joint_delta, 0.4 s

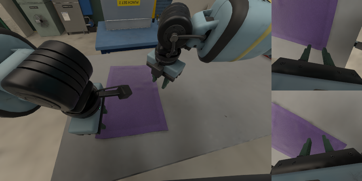R joints 141 30 -93 107 -86 92 -55, 514 -116 107, 18 -6 -98, -75 -66 -9, 38. L joints 130 31 -78 134 92 -100 13, 375 94 89, 19 0 -98, -98 1 -19, 38. Torso joints 281. Base. Head -3 48. Camera 230 -4 379, 67 -3 -74, -5 -100 0

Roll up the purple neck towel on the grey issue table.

R504495511556549508698500 L491490500483521502495500 T499 B500500500
